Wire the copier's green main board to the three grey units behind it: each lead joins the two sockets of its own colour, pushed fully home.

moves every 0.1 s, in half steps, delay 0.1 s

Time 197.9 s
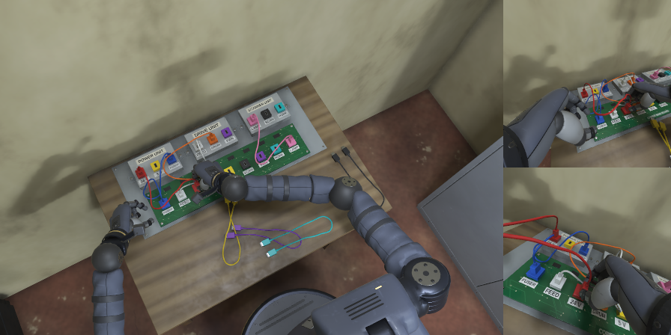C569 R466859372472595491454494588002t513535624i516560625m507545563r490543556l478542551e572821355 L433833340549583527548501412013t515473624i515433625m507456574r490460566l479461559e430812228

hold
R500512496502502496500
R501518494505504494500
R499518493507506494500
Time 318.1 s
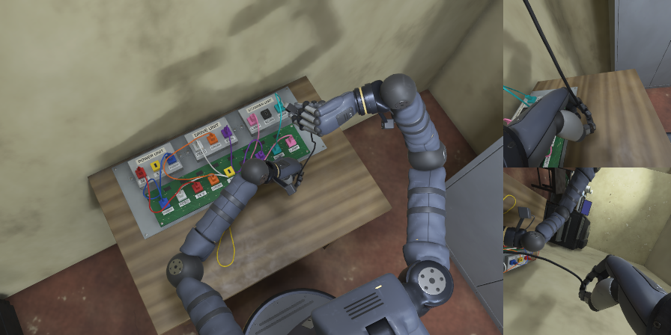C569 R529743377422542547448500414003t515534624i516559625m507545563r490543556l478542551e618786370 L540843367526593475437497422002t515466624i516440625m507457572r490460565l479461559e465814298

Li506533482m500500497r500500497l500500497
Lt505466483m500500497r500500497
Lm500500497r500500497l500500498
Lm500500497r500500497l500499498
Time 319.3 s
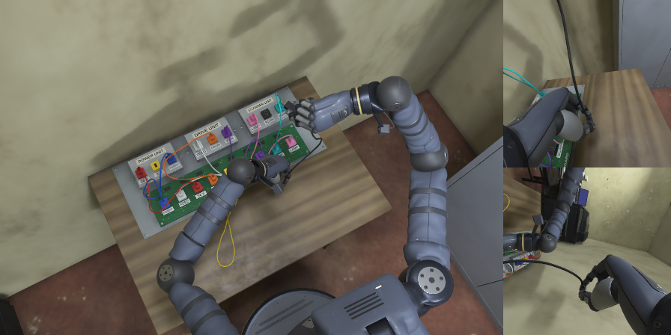C569 R529748382429549551438491422003t515534624i516559625m507545563r490543556l478542551e620787370 L529837367527594479440499420002t515465624i516440625m507456563r490459556l478458551e459812295

R493534530473526501500 L466484502507486499500r499498499
R493534530473526501500 L482494505507484499500
R493534530475526502500 L491500505507484499500
R492534532475526502500 L491500505507484499500
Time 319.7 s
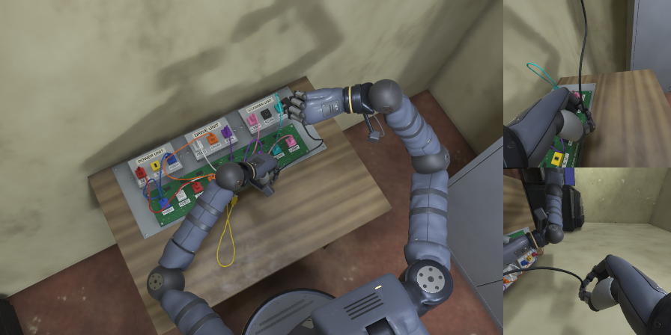C569 R527756389439559553424476439003t515534624i516559625m507545563r490543556l478542551e622791369 L522834368529595488449504414002t515465624i516440625m507455562r490457556l478458551e453811290

R492534532473524501500 L491500505507484499500
R494534532472524503500 L491500505508484497500e486498487
R494534532474524504500 L491502505506484496500e487502485
R492534532474524504500 L490500507504484495500
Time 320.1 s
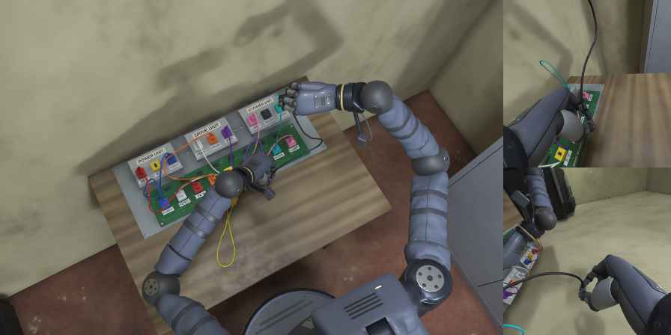C569 R526764396448569551415465461003t515534624i516559625m507545563r490543556l478542551e623794369 L520834370532595497461510409002t515465624i516440625m507455562r490457556l478458551e450812287

R492534532474524504500 L493500506504484495500
R493534534474524504500 L493500506504484495500
R493536534472524505500 L491502505504484495500
R494534532472524505500 L491502505504482495500
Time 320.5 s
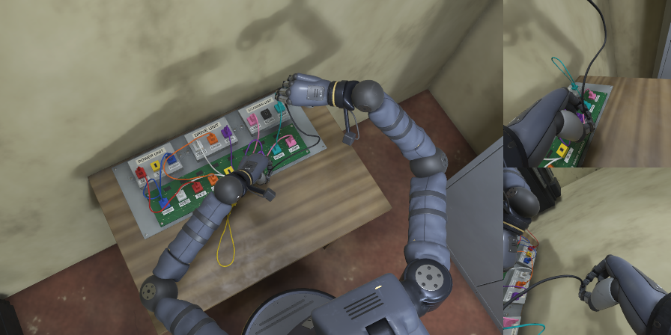C569 R525772403455578544411457486003t515534624i516559625m507545563r490543556l478542551e623797369 L519834372535594504473514405002t515465624i516440625m507455562r490457556l478458551e449814285

R494534532473524506500 L491500505502482495500
R494536532473524506500 L491500505501484494500
R494536532472522505500 L490502507501484494500
R493534534472522505500e493502501 L492502508501484494500
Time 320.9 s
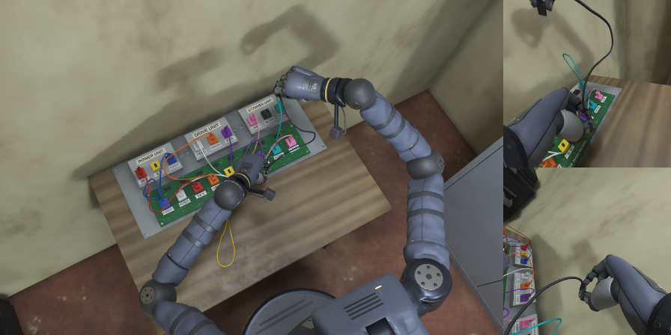C569 R524781410459585534413453512003t515534624i516559625m507545563r490543556l478542551e622800368 L517835373538592510486516402002t515465624i516440625m507455562r490457556l478458551e448816282

R493534534472522503500 L493502506501484494500
R496534533474522504500 L491500505501484494500
R494536532473524506500 L490500507501484494500
R493536534472524505500 L490502507499484493500
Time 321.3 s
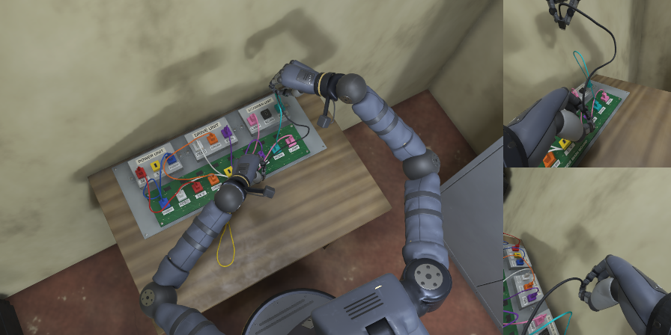C569 R522789417461589522418455536003t515534624i516559625m507545563r490543556l478542551e620801369 L515835375541590515499517402002t515465624i516440625m507455562r490457556l478458551e448818281

R495536535470522504500 L493502506499484493500
R495536535472520505500 L493500506499484493500t506466483
R493536534472522503500 L493500506497484492500
R494536532471522502500 L492500508497484492500e500502500
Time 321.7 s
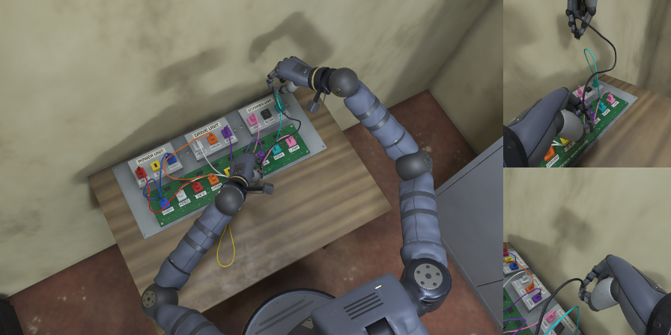C569 R521797425460591508428464559003t515534624i516559625m507545563r490543556l478542551e615803369 L513835376544588520513516402002t515465624i516440625m507455562r490457556l478458551e449820280

R494536532471522502500 L490502507497484492500
R496542533471522500500 L490502507496484494500
R496550529471520500500 L493500506496484494500
R497562523471520500500 L493500506496484494500
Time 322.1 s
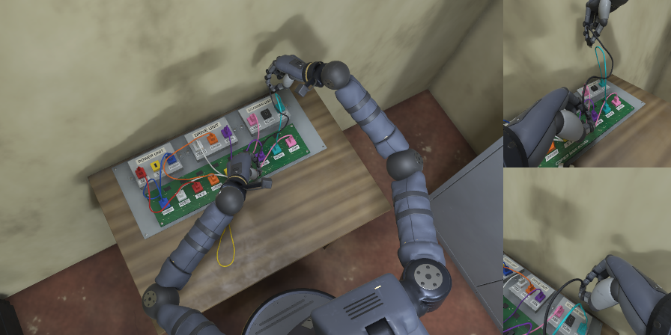C569 R520806432460591493439479577003t515534624i516559625m507545563r490543556l478542551e609803369 L511835378546586523525512404002t515465624i516440625m507455562r490457556l478458551e449821281

R499576517472518499500 L493502506496486494500
R500588511477516498500t505535483i507465481 L492502508494486493500
R500592509483512499500 L492500508494484493500
R499592508489508500500 L492500508494484493500
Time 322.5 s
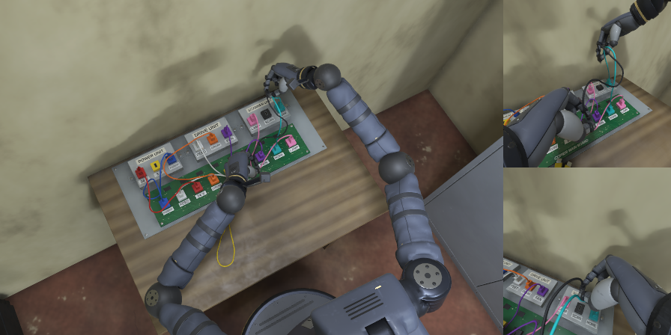C569 R519824434459589480450496587003t515534624i516559625m507545563r490543556l478542551e605807368 L510836380548584525537507407002t515465624i516440625m507455562r490457556l478458551e451823281

R499588508 L490502507494486495500
R499584506e497528492 L493500506495488496500
R498572504 L493498506497490497500
R499556502 L493500506498494499500
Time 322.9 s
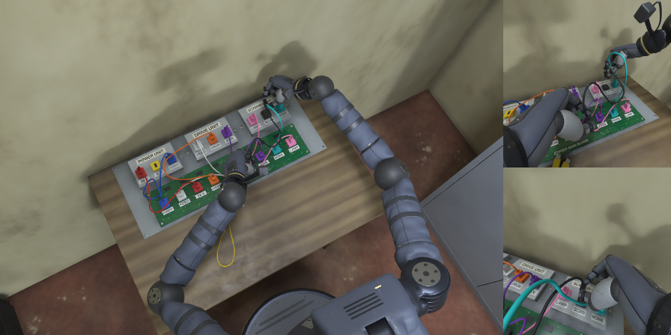C569 R519843436458588478452499588003t515534624i516559625m507545563r490543556l478542551e603814366 L508836381549583527547501411002t515465624i516440625m507455562r490457556l478458551e452823283

R500536500
R500518500 L497500503500500500500
hold
hold
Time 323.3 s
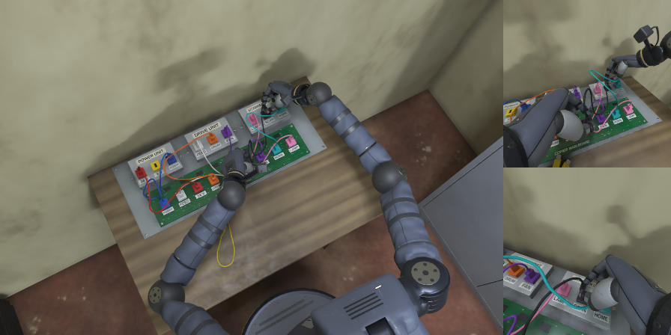C569 R519850436458588479452499588003t515534624i516559625m507545563r490543556l478542551e603817365 L507836382549583527548501412002t515465624i516440625m507455562r490457556l478458551e453823283

hold
hold
hold
R504506500498504499500
R505514498498506499500
